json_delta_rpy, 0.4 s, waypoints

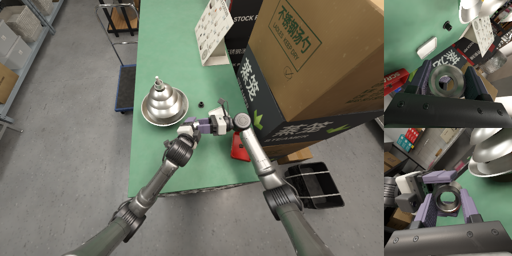R 501 -14 154, -12 99 -6, 82 7 -57, 44. L 502 14 148, 85 -24 -48, 53 31 79, 59. Base. Camera 221 4 715, 43 3 -90, 6 -100 0

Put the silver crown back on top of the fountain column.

{"right": {"position": {"x": -0.1, "y": 0.0, "z": -0.1}, "rotation": {"roll": -0.1, "pitch": 0.0, "yaw": 0.1}, "grip": 0.64}, "left": {"position": {"x": 0.1, "y": 0.1, "z": 0.2}, "grip": 0.51}}
